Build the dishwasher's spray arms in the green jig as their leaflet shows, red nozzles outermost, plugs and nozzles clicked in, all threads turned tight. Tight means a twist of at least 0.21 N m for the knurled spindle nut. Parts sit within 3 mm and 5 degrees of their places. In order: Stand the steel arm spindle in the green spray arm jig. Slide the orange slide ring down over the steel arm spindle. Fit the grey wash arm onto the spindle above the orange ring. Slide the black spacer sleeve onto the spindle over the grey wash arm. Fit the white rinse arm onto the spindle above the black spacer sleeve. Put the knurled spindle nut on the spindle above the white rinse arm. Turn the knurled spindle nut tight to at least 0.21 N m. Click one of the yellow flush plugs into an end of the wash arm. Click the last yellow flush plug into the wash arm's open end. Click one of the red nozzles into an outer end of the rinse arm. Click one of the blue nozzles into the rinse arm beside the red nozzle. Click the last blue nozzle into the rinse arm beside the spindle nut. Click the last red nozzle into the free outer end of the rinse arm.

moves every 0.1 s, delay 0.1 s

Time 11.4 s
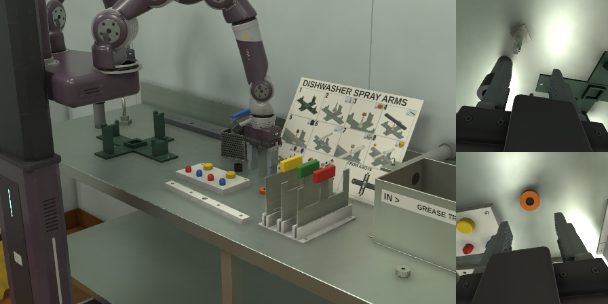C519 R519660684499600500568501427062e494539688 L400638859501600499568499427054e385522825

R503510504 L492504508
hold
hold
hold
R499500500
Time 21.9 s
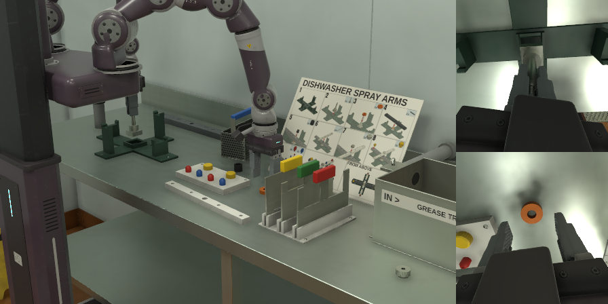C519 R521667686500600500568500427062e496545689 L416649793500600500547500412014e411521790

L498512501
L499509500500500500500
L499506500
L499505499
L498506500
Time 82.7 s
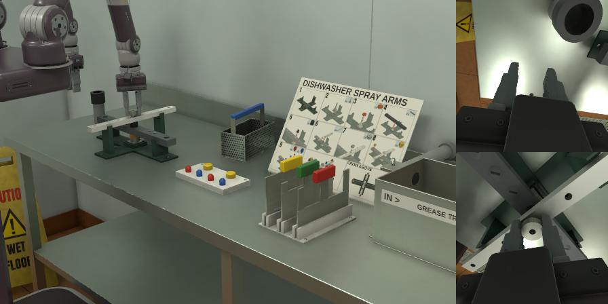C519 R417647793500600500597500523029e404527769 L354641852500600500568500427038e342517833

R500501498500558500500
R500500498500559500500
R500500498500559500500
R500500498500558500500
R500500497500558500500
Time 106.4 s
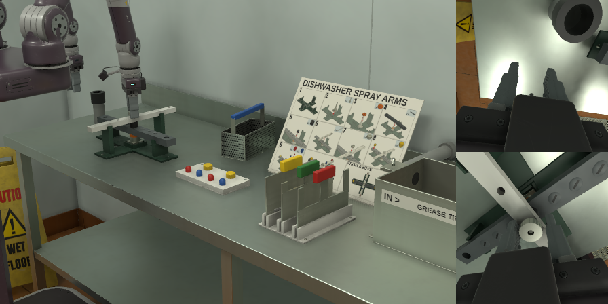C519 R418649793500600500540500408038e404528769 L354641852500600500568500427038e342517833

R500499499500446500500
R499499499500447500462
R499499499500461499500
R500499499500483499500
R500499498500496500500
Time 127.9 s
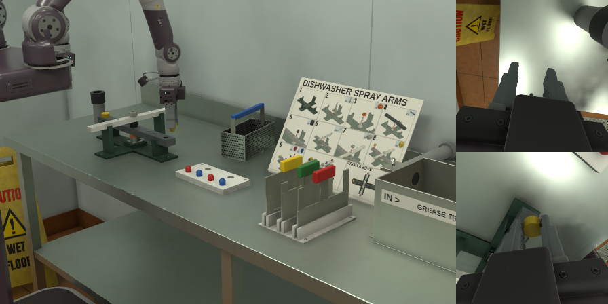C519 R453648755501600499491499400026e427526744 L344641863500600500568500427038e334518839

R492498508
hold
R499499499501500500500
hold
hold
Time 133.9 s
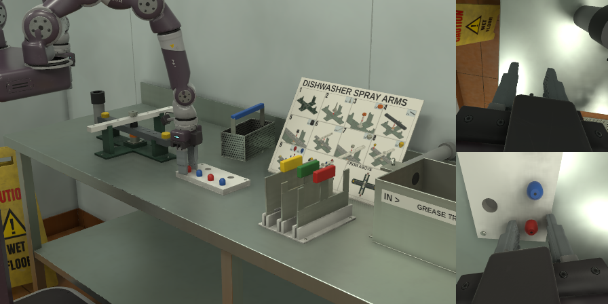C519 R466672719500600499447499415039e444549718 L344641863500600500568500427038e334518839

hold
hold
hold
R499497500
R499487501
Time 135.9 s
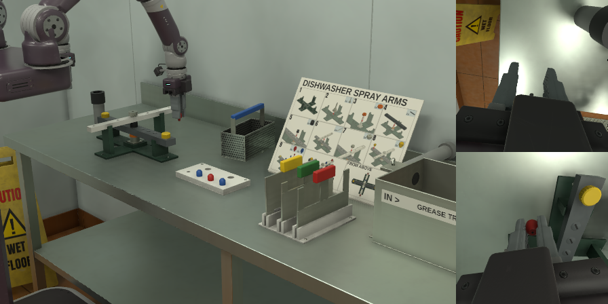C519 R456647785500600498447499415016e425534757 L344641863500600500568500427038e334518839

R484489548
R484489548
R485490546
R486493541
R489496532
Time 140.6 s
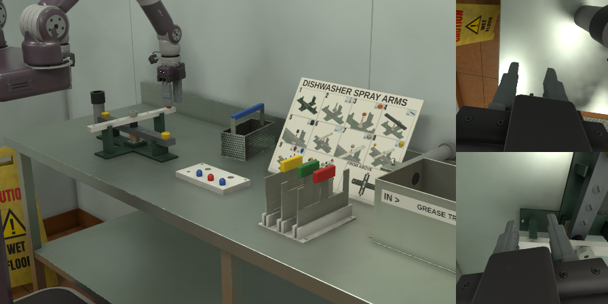C519 R451641798500600500447500415042e420531763 L344641863500600500568500427038e334518839

R514511447
R514510447
R514511446
R514511446
R514511446
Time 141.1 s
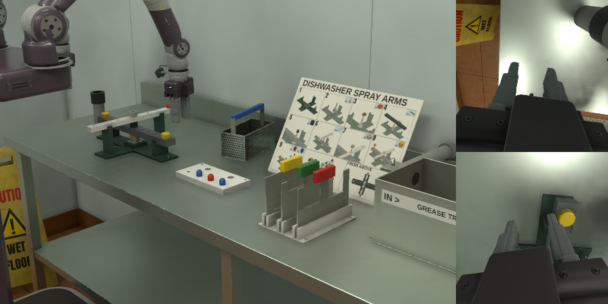C519 R459647767500600501447501415042e429530748 L344641863500600500568500427038e334518839

R513511446
R513511447
R513511447
R514511447
R514511447
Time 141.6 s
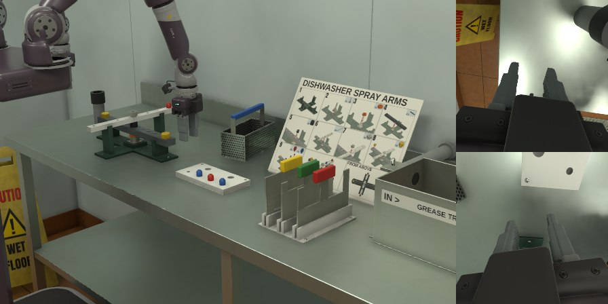C519 R467654738500600501447501415042e438534730 L344641863500600500568500427038e334519839

R513510449
R511510454
R509507464
R506504476
R503502487
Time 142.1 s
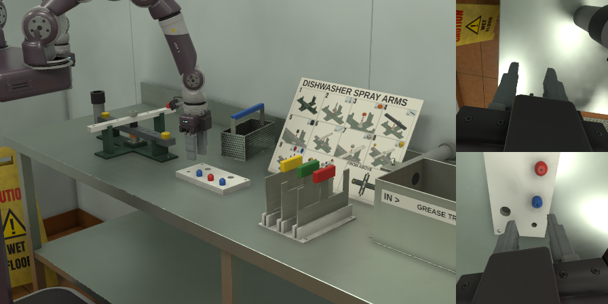C519 R474659713500600501447501415042e443540713 L344641863500600500568500427038e334519839

hold
hold
hold
hold
hold
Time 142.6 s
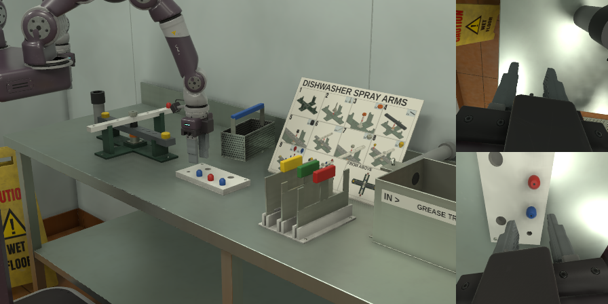C519 R475660710500600500447500415042e443541711 L344641863500600500568500427038e334519839

R498499501
hold
hold
hold
R499507500
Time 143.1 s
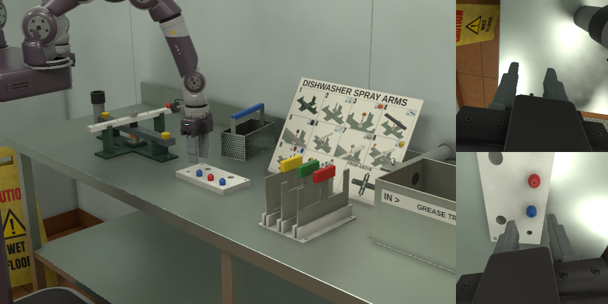C519 R474660710500600500447500415042e443541711 L344641863500600500568500427038e334519839

R500516500
R500520500
R499520500
R499517500
R499511500
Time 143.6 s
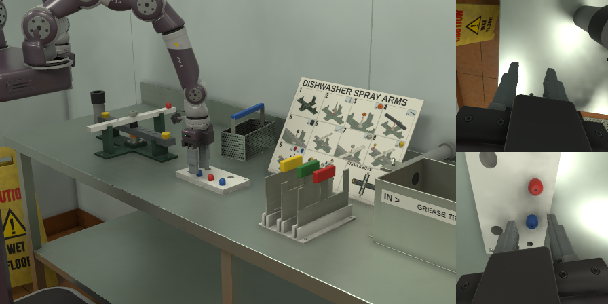C519 R475669710499600500447500415042e445548711 L344641863500600500568500427038e334519839

R499505500
hold
hold
R499499499500501500460
R499499499500501500460
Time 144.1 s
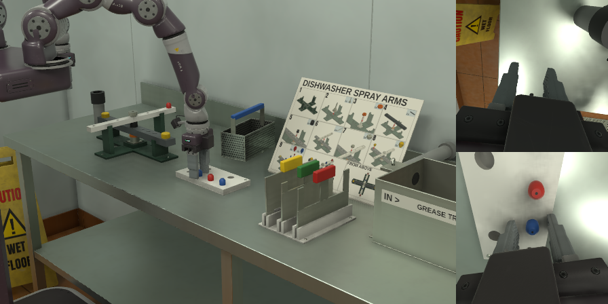C519 R475672710500600500447500415042e445552711 L344641863500600500568500427038e334519839

R499499500500500500460
R499499500500500500484
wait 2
R499497500
R499486501
R498475505
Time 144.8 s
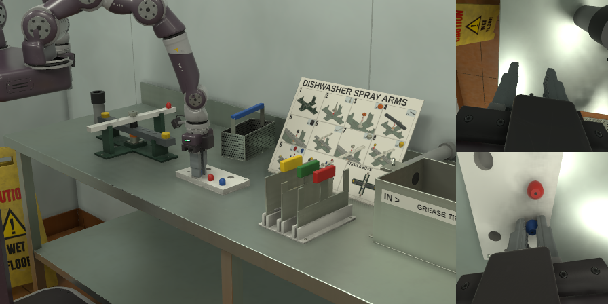C519 R475672710500600500446500416016e445551711 L344641863500600500568500427038e334519839

R494469518
R490469532
R487475541
R484481546
R481484548
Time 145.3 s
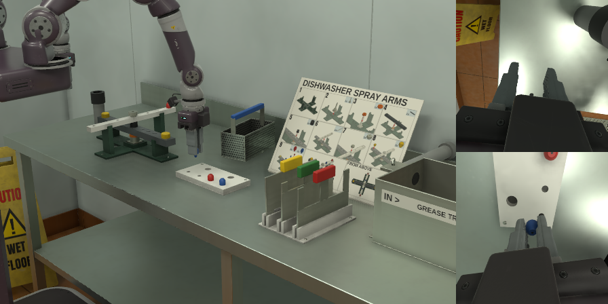C519 R471657723500600499446500416016e441537720 L344641863500600500568500427038e334519839

R479484547
R478484546
R477484546
R476485546
R475486546
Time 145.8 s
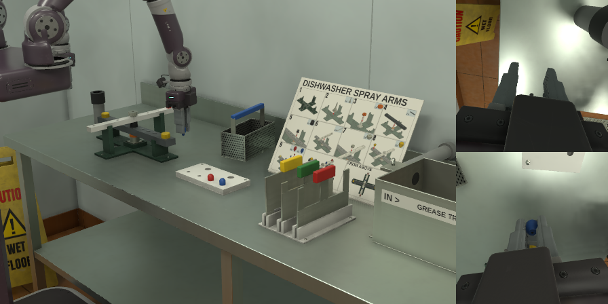C519 R460648748500600499446499416016e432529738 L344641863500600500568500427038e334519839

R475488546
R474491546
R473492546
R472493546
R472493545
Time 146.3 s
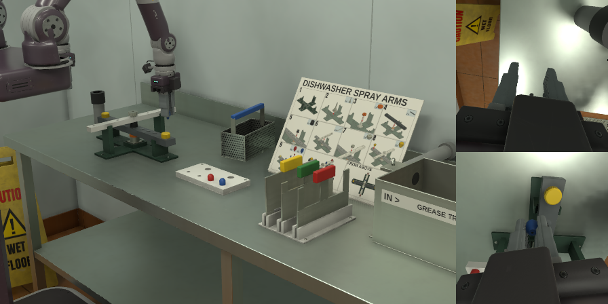C519 R447642774500600499446499416016e421524753 L344641863500600500568500427038e334518839

R472493545
R473494542
R475496538
R481497530
R487498520
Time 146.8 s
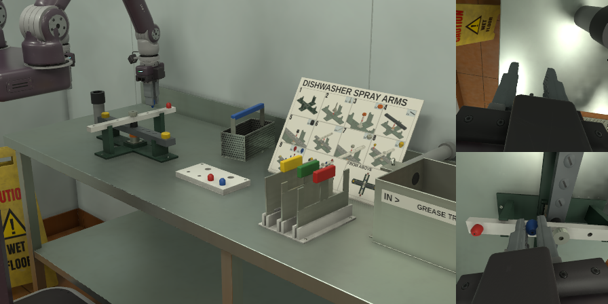C519 R432639797500600499446499416016e409525766 L344641863500600500568500427038e334518839

R493499510
R498499502
R500499499501500500500
hold
hold
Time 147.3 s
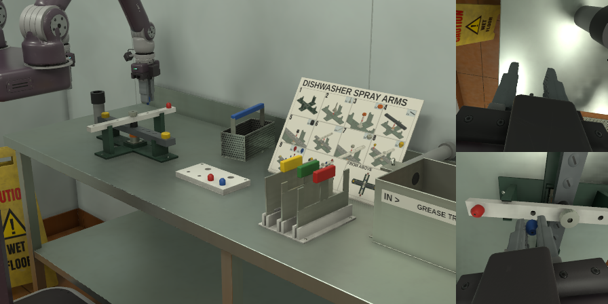C519 R429639803500600500446500416016e407526768 L344641863500600500568500427038e334518839

hold
hold
R500500498
hold
R500499498
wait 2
R499507499
R498514499
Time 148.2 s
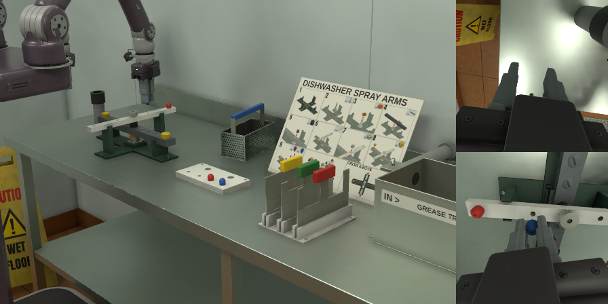C519 R429639803500600500446500416016e407526768 L344641863500600500568500427038e334518839

R498514499
R499510499
R499506499
R499504499
R500504499
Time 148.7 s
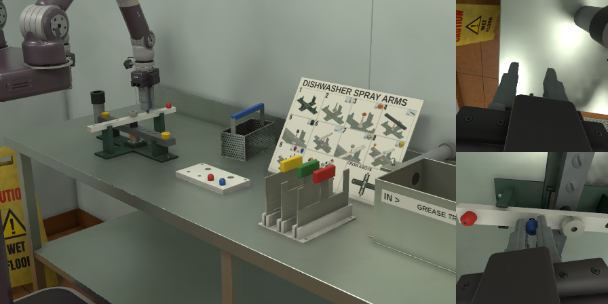C519 R428646803500600500446500416016e408531770 L344641863500600500568500427038e334518839

R500505499
R500506498
R500508498
R500509498
R500509498
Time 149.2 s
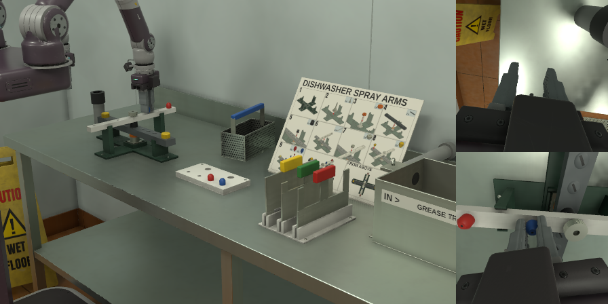C519 R428648803500600500446501416016e408533771 L344641863500600500568500427038e334519839

R500507498
R500505498
R500501498
R500497498
R500496498
hold
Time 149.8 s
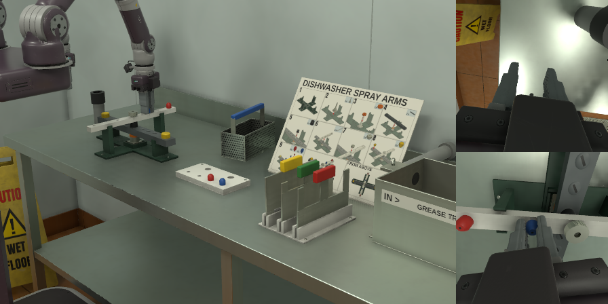C519 R428649803500600500446500416016e408533771 L344641863500600500568500427038e334519839

hold
hold
hold
hold
R500499499
hold
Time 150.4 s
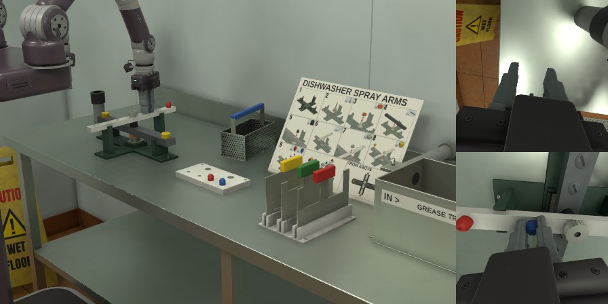C519 R428648803500600500446500416016e408533771 L344641863500600500568500427038e334518839

hold
hold
R500498498500500500514
hold
hold
hold
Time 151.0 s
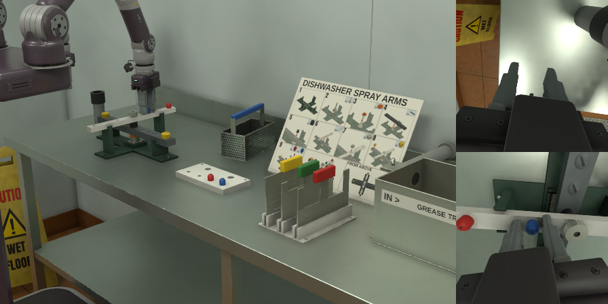C519 R428648803500600500446500416030e408533771 L344641863500600500568500427038e334518839

R500495498500500500512
R502483495
R507476488
R515479473
R521487461
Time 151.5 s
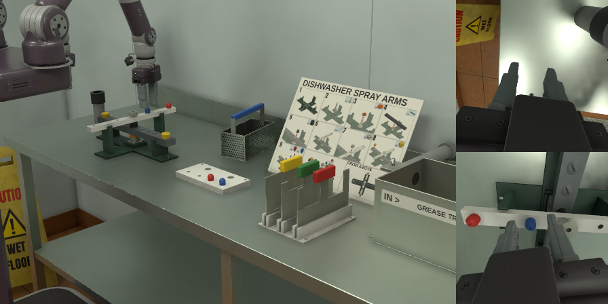C519 R431641799500600500446500416042e408528768 L344641863500600500568500427038e334518839

R524498456
R526506455
R526508454
R525509453
R525509454
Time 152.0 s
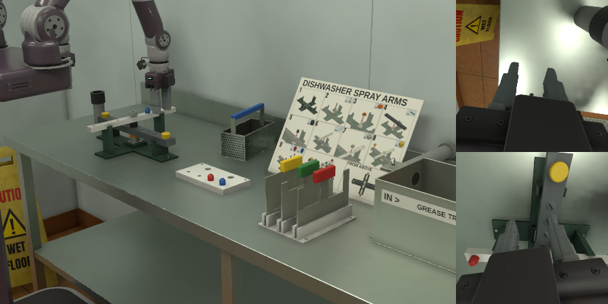C519 R444642776499600501446500416042e418523755 L344641863500600500568500427038e334519839

R525509454
R525509454499499499500
R526509454
R525509454
R525509454
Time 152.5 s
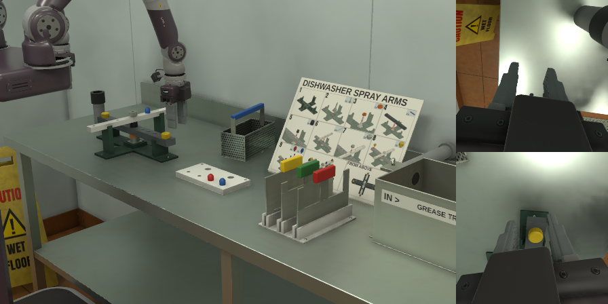C519 R457646753500600501447501415042e430527740 L344641863500600500568500427038e334519839

R525509454
R526509454
R526509455
R525509455
R525509454
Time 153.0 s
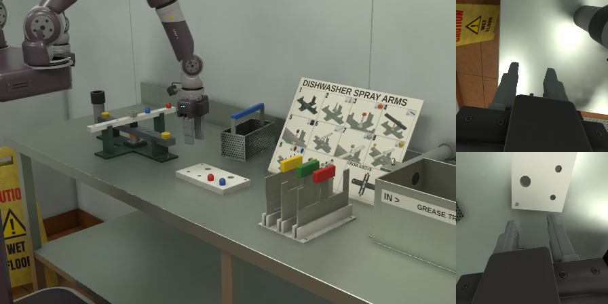C519 R473652726500600501447501415042e439533723 L344641863500600500568500427038e334519839

R525509454
R526509455
R524509456
R522508458
R520507464
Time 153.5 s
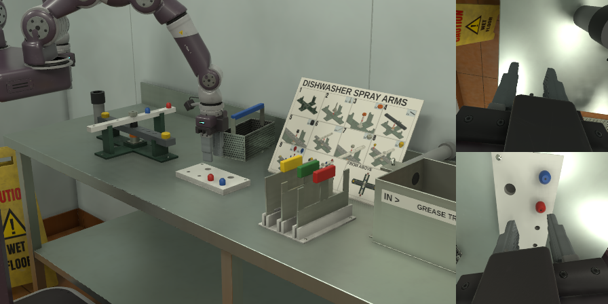C519 R486657702499600501447500415042e445543707 L344641863500600500568500427038e334519839

R515505474
R508503484
R503501492
hold
hold
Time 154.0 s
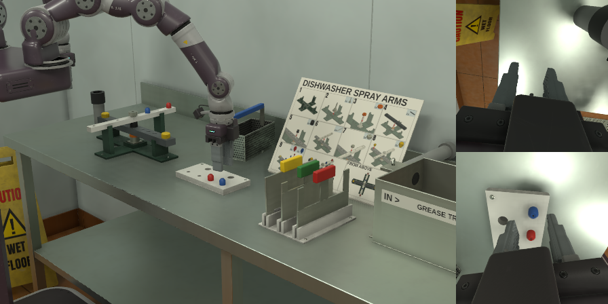C519 R492659691500600500447500415042e447550700 L344641863500600500568500427038e334519839

hold
hold
R499499501
R498498502
hold
hold
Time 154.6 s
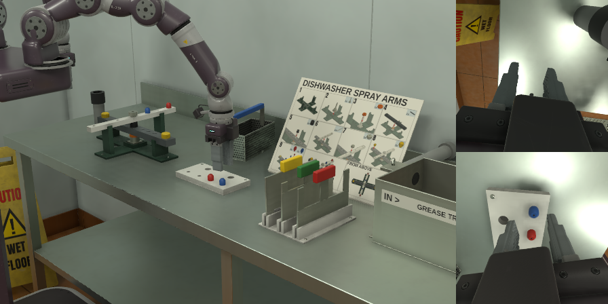C519 R492659692500600500447500415042e447550700 L344641863500600500568500427038e334519839

hold
R498508499
R497516498
R497520498
R498520499
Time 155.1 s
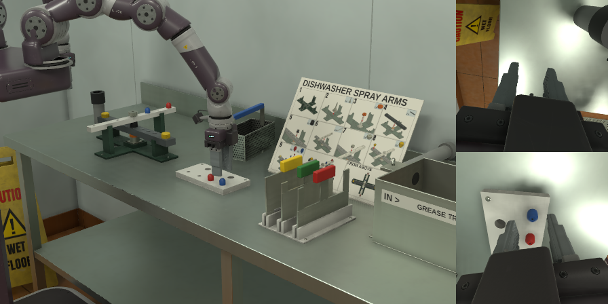C519 R492664692500600500447500415042e447553700 L344641863500600500568500427038e334519839

R498517500
R499512500
R499506500
hold
hold
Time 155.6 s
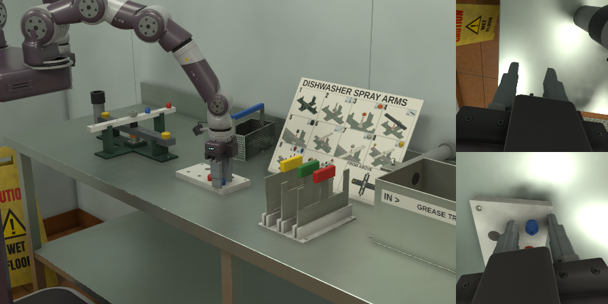C519 R491672691500600500447500415042e448561700 L344641863500600500568500427038e334519839

R499499500500500500460
R499499500500500500460
R499499500500500500460
hold
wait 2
R499496500
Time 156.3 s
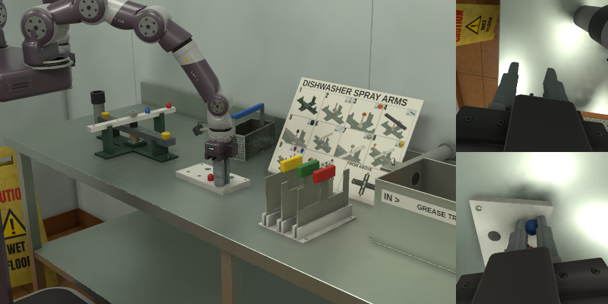C519 R491672691500600500447500415016e448561700 L344641863500600500568500427038e334519839

R498486501
R495476503
R486471513
R476473525
R469479532
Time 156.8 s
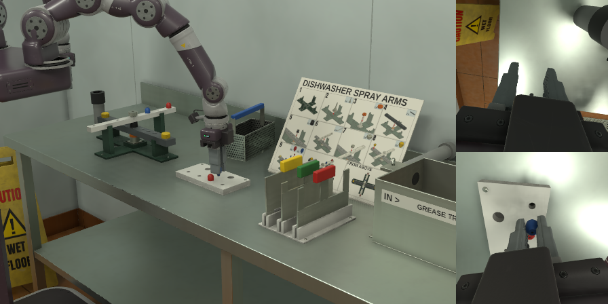C519 R489663694500600500447500415016e447551701 L344641862500600500568500427038e334519839

R465486536
R464489537
R464490537
R464490537500499501500
R463490537500497501500
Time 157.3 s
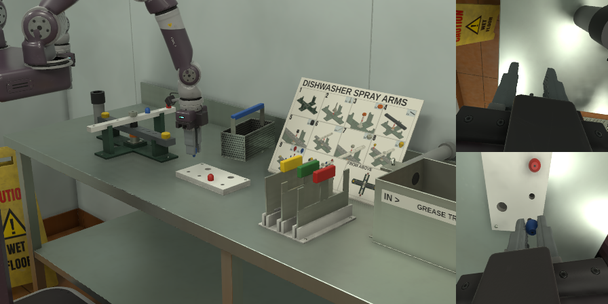C519 R469655715500600499447500415016e441536714 L344641863500600500568500427038e334519839

R463490537501492501500
R463490537501487501500
R464490537501483501500
R464490537501481501500
R464490537501481500500
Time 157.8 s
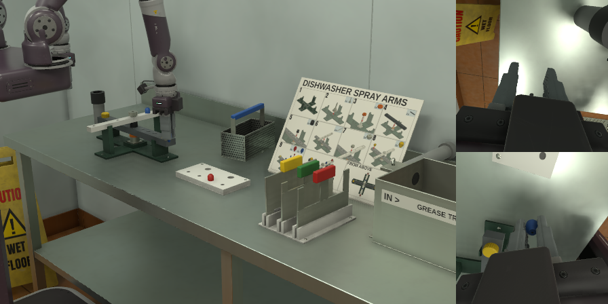C519 R450650736500600499467499406016e432527729 L344641863500600500568500427038e334519839

R464491537500481500500
R464491537500481501500
R464490537501481501500
R464490537501481501500
R464491537501481501500
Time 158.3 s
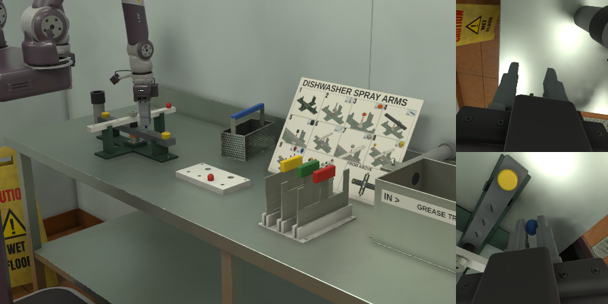C519 R430645756501600499503499400016e418521746 L344641863500600500568500427038e334519839

R464491537501481501500
R464490537500481501500
R466491535500482501500
R469493532501483501500
R476496525501487501500
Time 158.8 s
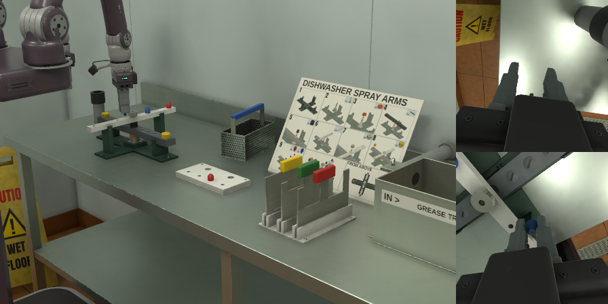C519 R412640776501600499537499407016e402517758 L344641863500600500568500427038e334519839

R484498517501491501500
R491499508
R497499502
hold
hold
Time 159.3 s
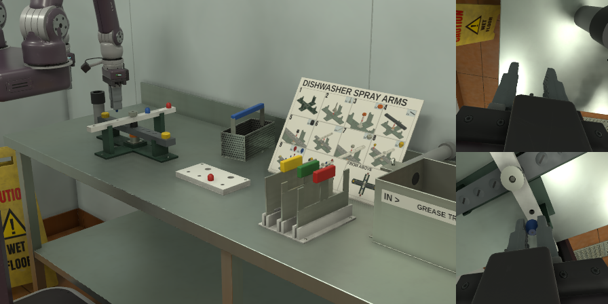C519 R406639783500600500547500412016e396517762 L344641863500600500568500427038e334519839

hold
hold
R500500498
R501500498
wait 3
R499506499
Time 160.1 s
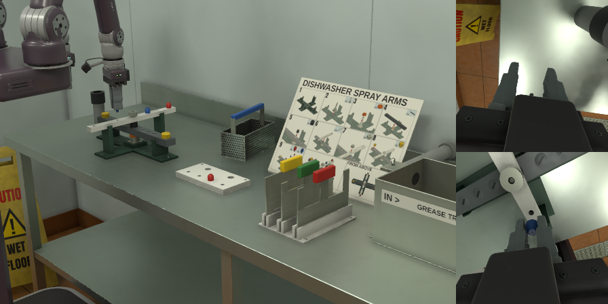C519 R406639783500600500547500412016e396517762 L344641863500600500568500427038e334519839

R499513499
R500514499
R500510499
R500507499
R499505498
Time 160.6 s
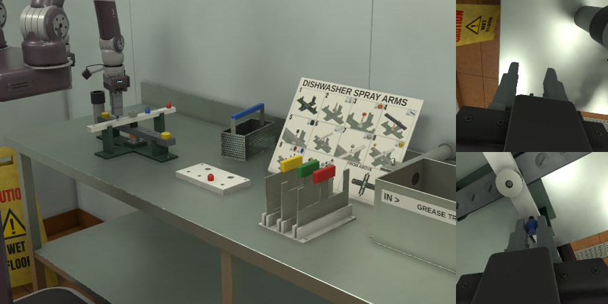C519 R406645783500600499547500412016e397521765 L344641863500600500568500427038e334519839

R499504498
R500504499
R500507498
R500508498
R500509498
